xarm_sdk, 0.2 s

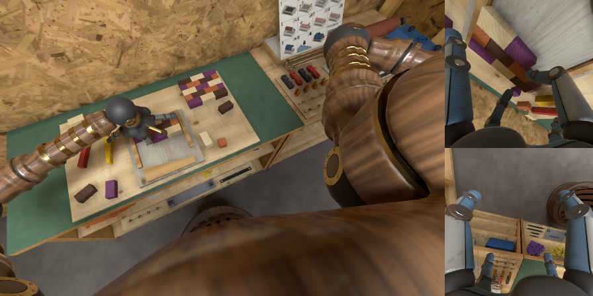R 70 -748 228, 0 0 -100, 46 89 0, 195, tips 0 -110 179, 109 0 179, 0 109 179, -109 0 179. L 614 130 112, 38 3 -92, -92 -6 -38, 47, tips 0 33 179, 137 0 165, 0 -33 179, -144 0 159. Base. Camera 91 -26 836, 39 -15 -91, -37 -93 0
right.set_servo_cartesian([69.7, -747.9, 227.6, -179.9, -0.2, 152.9])
right.set_gripper_position(850)
right.move_thumb(0.0, -109.6, 178.9)
right.move_index(109.4, 0.0, 179.0)
right.move_middle(0.0, 109.4, 179.0)
right.move_ring(-109.4, 0.0, 179.0)
left.set_servo_cartesian([614.4, 129.8, 112.1, -157.4, 0.0, -86.2])
left.set_gripper_position(203)
left.move_thumb(0.0, 33.1, 178.8)
left.move_index(137.4, -0.1, 164.9)
left.move_middle(-0.4, -33.1, 178.7)
left.move_ring(-144.2, 0.0, 159.3)
base.move(0.0, 0.0, 0.0)

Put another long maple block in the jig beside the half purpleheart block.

right.set_servo_cartesian([70.1, -746.9, 228.3, -179.8, -0.2, 152.9])
left.set_servo_cartesian([649.8, 179.7, 114.0, -161.1, -0.5, -85.7])
left.set_gripper_position(207)
left.move_thumb(0.0, 33.2, 178.9)
left.move_index(141.7, -0.1, 161.5)
left.move_middle(-0.4, -33.5, 178.7)
left.move_ring(-145.3, 0.0, 158.1)
base.move(0.1, 0.0, 0.0)
